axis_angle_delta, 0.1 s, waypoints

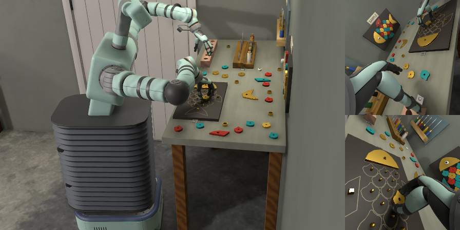R 486 -49 34, 0 0 -100, 84 54 0, 28, tips 12 19 105, 17 59 105, 3 61 105. L 480 320 104, 0 0 -100, -76 65 0, 81, tips 13 10 103, 18 -89 104, 3 -90 105. Base. Camera 474 -1716 897, -7 86 -50, 100 5 -6

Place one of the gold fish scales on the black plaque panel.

right position: 0.0 0.0 -0.2; rotation: -0.08 0.04 1.00 0.9; gripper: 1.3; thumb: 0.0 0.9 -0.2; index: 0.1 -0.4 -0.1; middle: 0.0 -0.5 -0.1
left position: 0.0 0.0 0.0; rotation: -0.27 0.79 0.55 0.5
base: 0.0 0.0 0.0
